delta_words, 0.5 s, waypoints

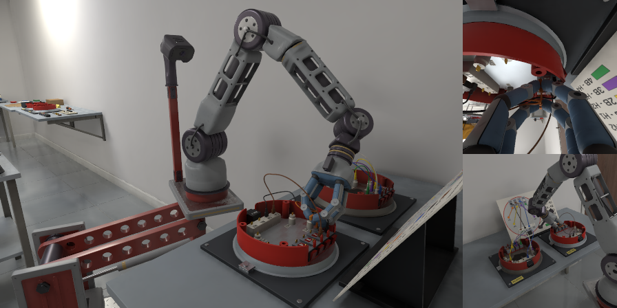R 187 333 630, -46 74 -50, 73 -1 -69, 0, tips 18 -6 146, 18 9 147, -18 8 146, -18 -7 146. Base. Camera 414, -1 27 96, 100 2 0

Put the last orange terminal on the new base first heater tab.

R left 1 down 14 near 3 ccw 1 tipright 1t500539468i500447448m500449450r500550450 B500500500
